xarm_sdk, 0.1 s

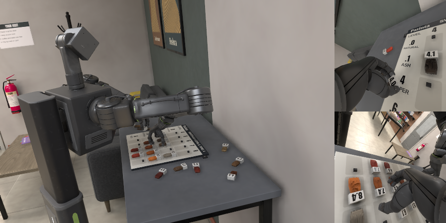R 363 -62 50, 0 -1 -100, -24 97 -1, 52, tips 12 7 104, 20 71 105, 5 71 105, -8 34 56, -18 33 50. L 466 177 47, -1 -1 -100, -94 -35 2, 23, tips 13 -20 104, 20 -55 105, 6 -54 105, -9 -36 47, -18 -35 43. Base. Camera -353 -1023 602, 61 73 -31, 74 -66 -11
right.set_servo_cartesian([362.7, -62.0, 49.6, -179.6, -0.2, -165.8])
right.set_gripper_position(549)
right.move_thumb(12.5, 6.8, 104.3)
right.move_index(20.5, 71.5, 105.0)
right.move_middle(5.3, 71.5, 105.3)
right.move_ring(-8.1, 33.8, 55.6)
right.move_little(-17.7, 32.8, 49.8)
left.set_servo_cartesian([466.1, 177.3, 47.0, 179.1, -0.4, -69.3])
left.set_gripper_position(238)
left.move_thumb(13.1, -19.6, 104.5)
left.move_index(20.4, -55.1, 105.2)
left.move_middle(5.7, -54.5, 105.2)
left.move_ring(-9.0, -35.9, 46.6)
left.move_little(-18.3, -34.8, 42.6)
base.move(0.0, 0.0, 0.0)

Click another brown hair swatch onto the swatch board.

right.set_servo_cartesian([356.6, -136.0, 50.1, -180.1, -0.2, -179.8])
right.set_gripper_position(553)
right.move_thumb(11.8, 7.3, 104.3)
right.move_index(20.4, 71.9, 104.9)
right.move_middle(5.2, 71.9, 105.2)
right.move_ring(-8.2, 34.4, 54.8)
right.move_little(-17.5, 32.8, 49.8)
left.set_servo_cartesian([510.2, 123.7, 49.2, 179.8, 0.4, -55.3])
left.set_gripper_position(74)
left.move_thumb(14.1, -43.0, 97.3)
left.move_index(19.0, -45.3, 102.2)
left.move_middle(4.8, -41.6, 99.4)
left.move_ring(-9.2, -36.1, 46.3)
left.move_little(-17.9, -34.8, 42.6)
base.move(0.0, -0.1, 0.0)
